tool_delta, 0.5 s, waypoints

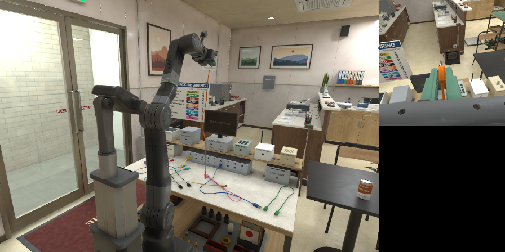R 121 -59 1148, 54 32 78, 82 0 -57, 11. Base. Camera 656, 0 24 97, 100 -2 0

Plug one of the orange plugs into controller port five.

R418467533505486498489 B500500500
